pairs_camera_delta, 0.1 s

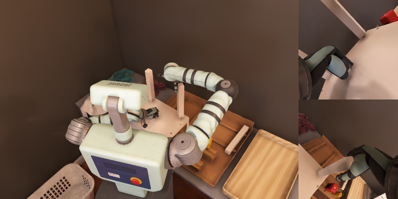R 175 -69 1331, 9 72 69, 60 -59 54, 67, tips 13 -1 104, 18 79 105, 4 79 105. L 52 108 1519, 41 45 79, -67 74 -7, 0, tips 18 -37 68, 14 -42 105, 5 -37 62. Base. Camera 1373, -9 -72 -69

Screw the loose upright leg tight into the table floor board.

R: position x=+2 y=-1 z=+1 rotation rx=-2.4 ry=-18.3 rz=-17.6 grip=+1 thumb thumb_x=+0 thumb_y=+0 thumb_z=+0 index index_x=+0 index_y=+0 index_z=+0 middle middle_x=+0 middle_y=+0 middle_z=+0 | L: position x=+1 y=+5 z=+8 rotation rx=-0.3 ry=-0.6 rz=+0.4 thumb thumb_x=+0 thumb_y=+0 thumb_z=+0 index index_x=-2 index_y=-5 index_z=+0 middle middle_x=-1 middle_y=+0 middle_z=+0 | base forward=+0 left=+0 turn_left=+0.0
